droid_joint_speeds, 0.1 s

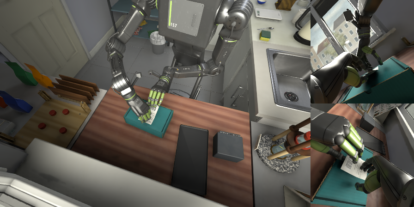R joints 51 18 -58 80 69 -74 -39, 486 -17 93, 0 -12 -99, 8 99 -12, 46, tips 15 16 124, 21 76 125, 4 77 125, -13 78 122, -27 81 109. L joints -8 1 -49 102 -91 -56 82, 421 5 113, 78 11 -61, -61 -8 -79, 20, tips 16 -28 124, 21 -63 125, 4 -64 125, -12 -63 121, -28 -63 109. Torso joints 459. Base. Camera 782 245 770, -47 -29 -83, -50 86 -1

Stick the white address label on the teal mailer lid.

[0.00, 0.00, 0.00, 0.00, 0.00, 0.00, 0.00, 0.47, 0.000, 0.000, 0.000, 0.001, 0.013, 0.003, 0.000, 0.000, 0.000, 0.000, 0.000, 0.000, 0.000, 0.000, 0.000, 0.00, 0.00, 0.00, 0.00, 0.00, 0.00, 0.00, 0.72, 0.000, 0.000, 0.000, 0.000, 0.000, 0.000, 0.000, 0.000, 0.000, 0.000, 0.000, 0.000, 0.000, 0.000, 0.000, 0.000, 0.000, 0.000, 0.00]
